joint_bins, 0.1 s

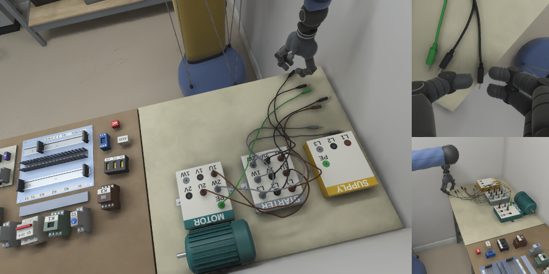R joints 91 4 -111 91 -69 0 -31, 694 161 42, 0 1 -100, -88 -48 0, 22, tips 0 -23 159, 15 21 160, -15 22 160. Torso joints 809. Camera 1202 -289 846, -40 4 -92, 31 95 -9

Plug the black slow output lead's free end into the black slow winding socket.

128 127 128 128 128 128 128 36 128 128 128 128 128 128 128 128 128 128
